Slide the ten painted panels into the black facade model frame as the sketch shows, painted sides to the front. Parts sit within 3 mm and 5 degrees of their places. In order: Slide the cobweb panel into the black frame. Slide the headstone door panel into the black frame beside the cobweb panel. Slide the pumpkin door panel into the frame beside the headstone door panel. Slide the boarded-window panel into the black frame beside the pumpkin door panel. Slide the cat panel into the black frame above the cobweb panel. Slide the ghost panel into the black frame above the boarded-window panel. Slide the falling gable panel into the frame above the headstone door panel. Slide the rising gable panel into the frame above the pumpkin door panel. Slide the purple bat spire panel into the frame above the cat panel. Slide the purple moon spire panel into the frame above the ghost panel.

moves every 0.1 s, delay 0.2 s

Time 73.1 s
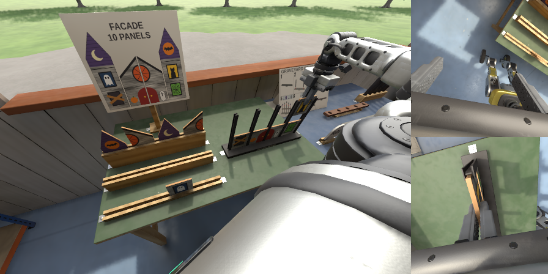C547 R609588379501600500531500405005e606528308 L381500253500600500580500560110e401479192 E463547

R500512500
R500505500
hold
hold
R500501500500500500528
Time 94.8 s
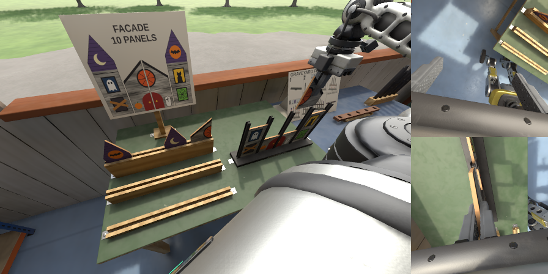C547 R595562360500600500531500405005e614524293 L381500253500600500580500560110e401479193 E463547

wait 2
R499502500
R499505500
R499508499
R500511499
R500515500
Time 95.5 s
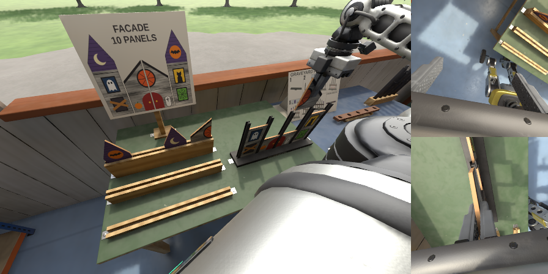C547 R595564360500600500531500405005e614524292 L381500253500600500580500560110e401479193 E463547

R500521500
R500531500
R500540500
R500542500e500503501
R500539500e500504501
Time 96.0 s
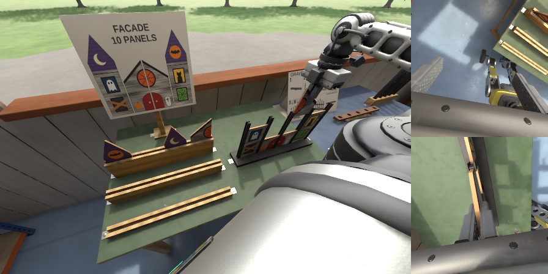C546 R595576360500600500531500405005e614524291 L381500253500600500580500560110e401479193 E463547

R500533500
R500526500
R500518500
R500512500
R500506500
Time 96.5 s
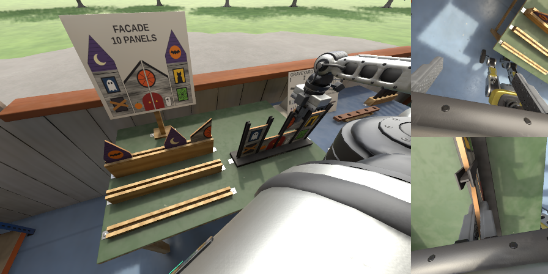C547 R595594360500600500531500405005e614525292 L381500253500600500580500560110e401479193 E463547

hold
hold
R500501500500500500528
hold
hold
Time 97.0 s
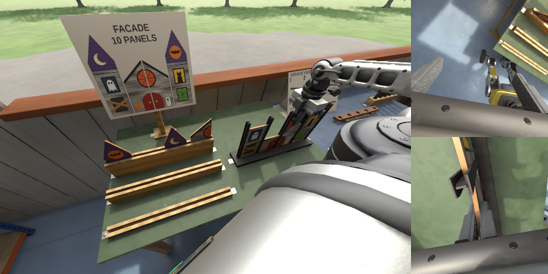C546 R595596360500600500531500405016e614525293 L381500253500600500580500560110e401479193 E463547

hold
R500494500
R500486500
R500473500
R500460500
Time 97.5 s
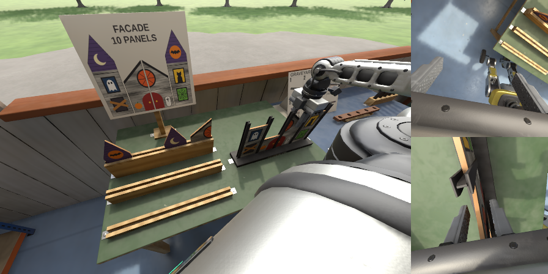C547 R595594360500600500531500405033e614524292 L381500253500600500580500560110e401479193 E463547

R494454499e501503498
R482456498e499503503
R467466498e496502511
R454482496
R446494496
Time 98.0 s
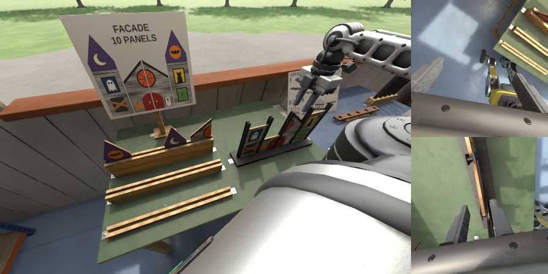C546 R587573359500600500531500405033e614525293 L381500253500600500580500560110e401479193 E463547

R444499495
R444500495
R444500495
R443500495
R443500495
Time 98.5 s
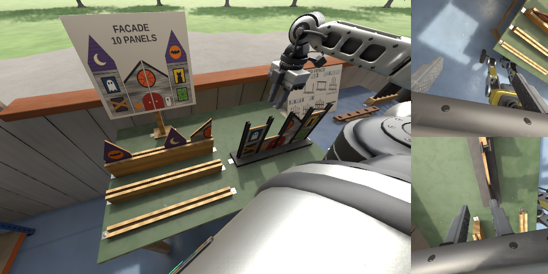C546 R558571357500600500531500405033e608526306 L381500253500600500580500560110e401479193 E463547

R444501495
R444501496
R444501495
R444501495e461504532
R444503495
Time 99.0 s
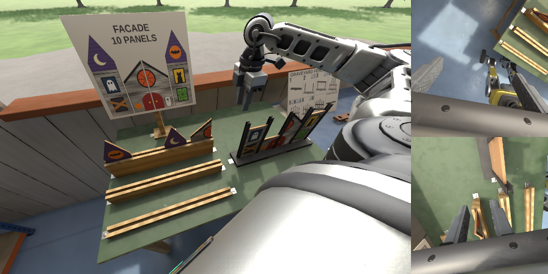C547 R528571354500600500531500405033e592531324 L381500253500600500580500560110e401479193 E463547

R444505496
R448508495
R456511496
R468512497
R480511498
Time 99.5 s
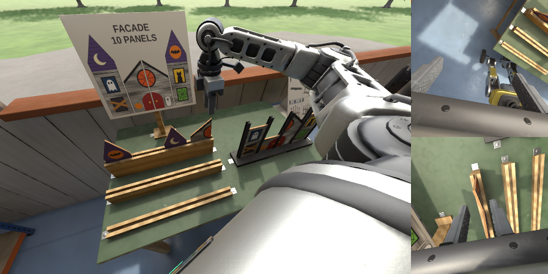C547 R501574352500600500531500405033e569533336 L381500253500600500580500560110e401479193 E463547

R490508499
R497505500
R500503500
hold
hold
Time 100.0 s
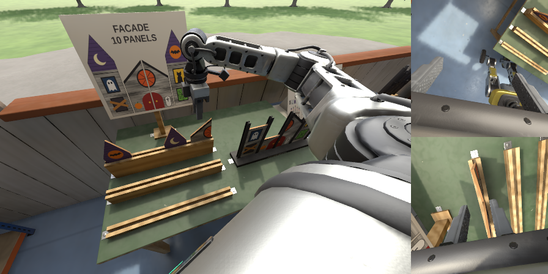C547 R495578351500600500531500405033e565535338 L381500253500600500580500560110e401479193 E463547

hold
R500509500
R500521500
R500533500
R500539500
R500538500
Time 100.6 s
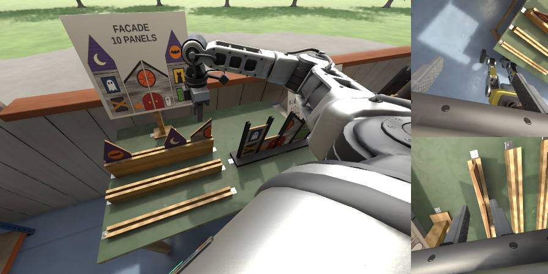C546 R495584351500600500531500405033e565538337 L381500253500600500580500560110e401479193 E463547

R500532500
R500522500
R500514500
R500507500
hold
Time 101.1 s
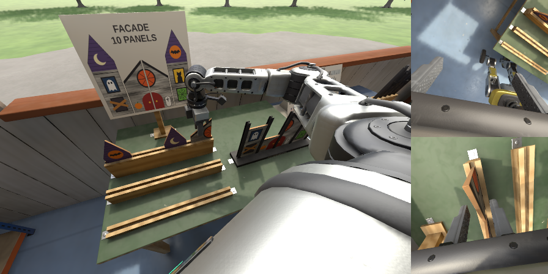C547 R495601351500600500531500405033e565543336 L381500253500600500580500560110e401479193 E463547

hold
R500500500500500500467
hold
hold
hold
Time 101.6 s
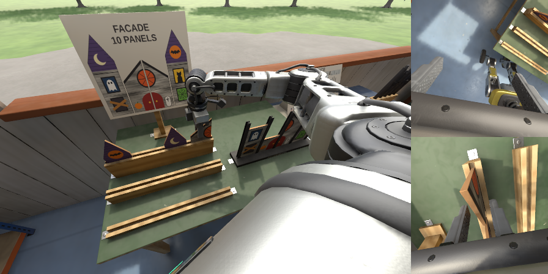C546 R495602351500600500531500405006e565543336 L381500253500600500580500560110e401479193 E463547

hold
hold
R500492500
R500483500
R500470500
R500459500
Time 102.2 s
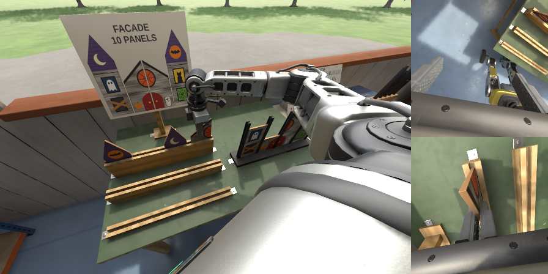C547 R495600351500600500531500405005e565542336 L381500253500600500580500560110e401479193 E463547

R500449500
R501445500
R506445500e499479502
R515448500e508479499
R531459501e522484494
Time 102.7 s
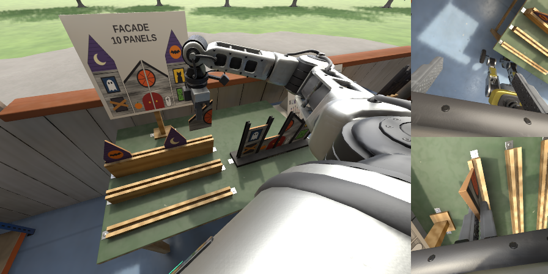C547 R495575351499600500531500405005e565533338 L381500253500600500580500560110e401479193 E463547

R545472501e535490487
R554486501
R556494501
R557499501
R557500502
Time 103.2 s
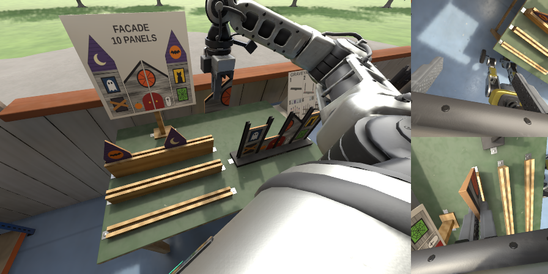C547 R516560352499600500531500405005e583529330 L381500253500600500580500560110e401479192 E463547

R557501501
R557500501
R557500501
R557500501
R553501501
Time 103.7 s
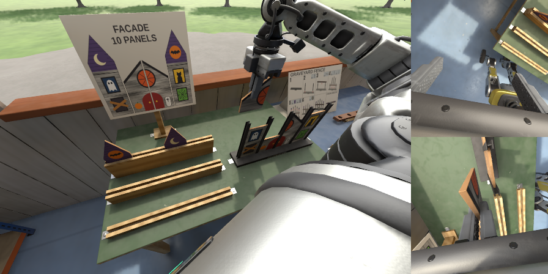C547 R546559352499600500531500405005e604527311 L381500253500600500580500560110e401479193 E463547

R547502501e516501473
R535504501
R523505501
R512506501
R504505500
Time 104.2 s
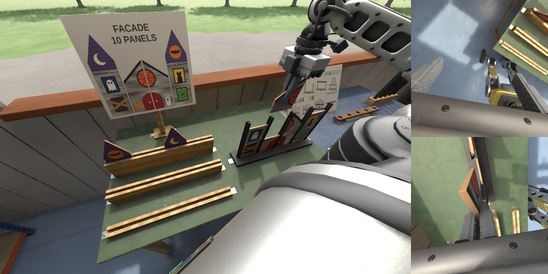C547 R570560352499600500531500405005e612526297 L381500253500600500580500560110e401479193 E463547

R500503500
hold
hold
hold
R499502500
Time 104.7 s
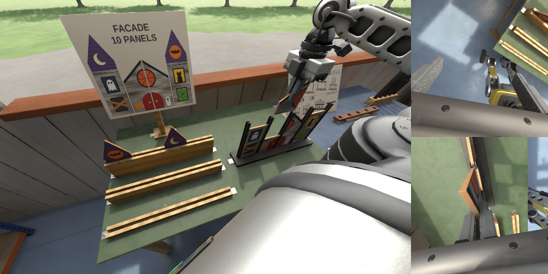C547 R572562353500600500531500405005e613526296 L381500253500600500580500560110e401479193 E463547

R499505500
R500508499
R500510499
R500515500
R500522500
R500532500
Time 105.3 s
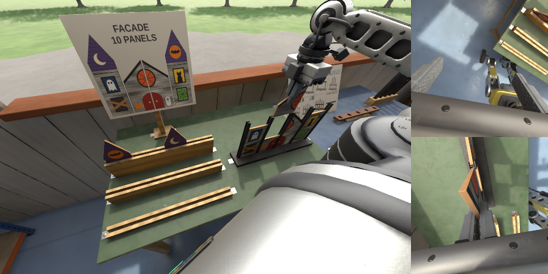C546 R572566352500600500531500405005e613526295 L381500253500600500580500560110e401479193 E463547

R500539500
R500542500
R500539500e500502501
R500533500
R500526500
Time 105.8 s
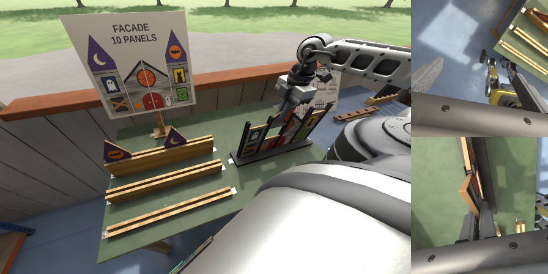C547 R572585352500600499531500405005e613525294 L381500253500600500580500560110e401479193 E463547

R500519500
R500512500
R500506500
hold
hold
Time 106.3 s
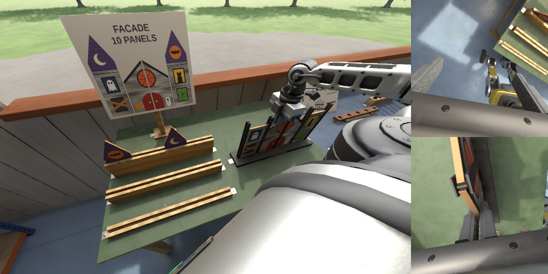C547 R572596352500600500531500405005e613526295 L381500253500600500580500560110e401479192 E463547

hold
R500500500500500500528
hold
hold
hold
R500495500
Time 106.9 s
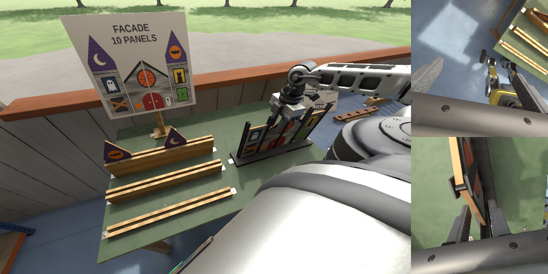C547 R572596352500600500531500405033e613526295 L381500253500600500580500560110e401479193 E463547

R500487500
R500474500
R500461500
R494455499
R484455497e497505508
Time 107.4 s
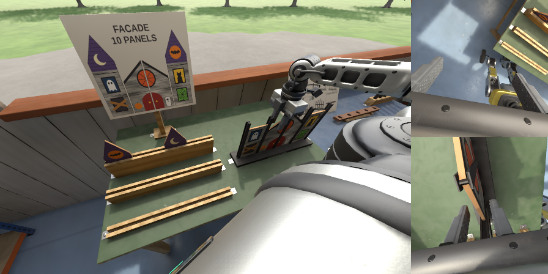C547 R572588352500600500531500405033e613525294 L381500253500600500580500560110e401479192 E463547

R469465495
R456481493
R448494491
R445499490
R444500490
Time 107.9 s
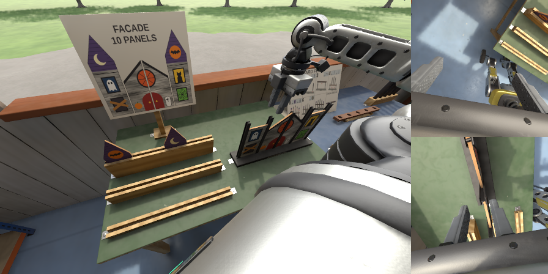C546 R558571350500600500531500405033e609527304 L381500253500600500580500560110e401479193 E463547

R445500491
R445500491
R445500490
R445500490
R445500491e456502531
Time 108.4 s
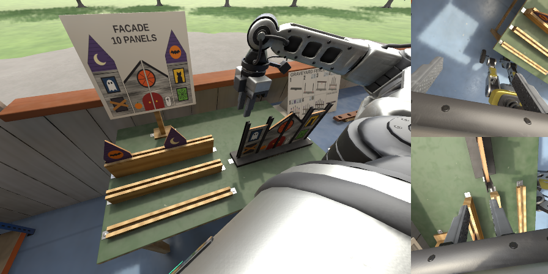C547 R528571345500600500531500405033e592530323 L381500253500600500580500560110e401479193 E463547

R445500491e452500528
R445500491e451499524
R446500490
R445500490
R445500490
